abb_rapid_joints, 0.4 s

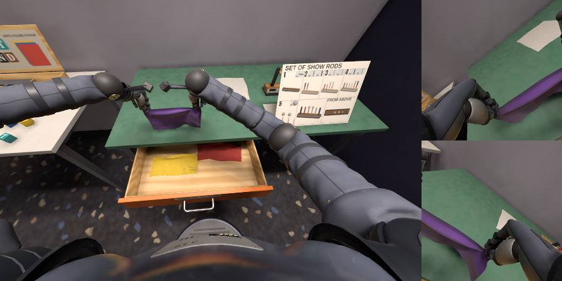R joints 62 6 -59 86 22 -91 57, 620 38 960, 8 3 -100, 100 2 8, 0, tips 15 37 125, 22 48 125, 5 48 126, -13 47 122, -27 49 109. L joints 101 54 -110 103 56 -53 67, 616 251 961, 8 -3 -100, -100 -3 -8, 0, tips 15 -36 126, 21 -49 125, 4 -49 126, -13 -47 121, -27 -49 110. Torso joints 678. Base. Head -3 54. Camera 123 -4 1380, 58 -3 -81, -5 -100 0
T_ROB_R: MoveAbsJ [62.3,6.0,-58.5,86.4,21.9,-90.7,57.5], vmax, fine, tool0;
T_ROB_R: g_MoveTo 0.0;
T_ROB_R: Set_thumb [14.6,36.9,125.3];
T_ROB_R: Set_index [22.3,48.4,125.1];
T_ROB_R: Set_middle [5.4,48.3,126.0];
T_ROB_R: Set_ring [-12.8,46.6,121.6];
T_ROB_R: Set_little [-27.4,49.1,109.4];
T_ROB_L: MoveAbsJ [100.8,53.9,-110.0,103.4,56.0,-53.2,66.5], vmax, fine, tool0;
T_ROB_L: g_MoveTo 0.0;
T_ROB_L: Set_thumb [14.5,-35.9,125.6];
T_ROB_L: Set_index [21.1,-49.4,125.2];
T_ROB_L: Set_middle [3.9,-48.8,126.2];
T_ROB_L: Set_ring [-12.6,-46.8,121.2];
T_ROB_L: Set_little [-27.4,-48.8,109.6];
Set_torso [678.2];
Set_base [0.0,0.0,0.0];
Set_head [-3.0,54.3];

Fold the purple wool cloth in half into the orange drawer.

T_ROB_R: MoveAbsJ [59.8,6.2,-59.3,94.2,20.5,-96.5,60.9], vmax, fine, tool0;
T_ROB_R: Set_thumb [17.7,61.8,115.5];
T_ROB_R: Set_index [19.1,36.8,120.1];
T_ROB_R: Set_middle [4.4,41.4,122.0];
T_ROB_R: Set_ring [-12.8,46.5,121.6];
T_ROB_R: Set_little [-27.4,49.3,109.4];
T_ROB_L: MoveAbsJ [101.1,59.7,-109.8,112.0,53.6,-56.0,68.5], vmax, fine, tool0;
T_ROB_L: Set_thumb [17.7,-63.3,114.7];
T_ROB_L: Set_index [19.6,-35.6,119.3];
T_ROB_L: Set_middle [4.7,-41.0,122.1];
T_ROB_L: Set_ring [-12.6,-46.7,121.3];
T_ROB_L: Set_little [-27.3,-48.8,109.6];
Set_base [-0.1,0.0,0.0];
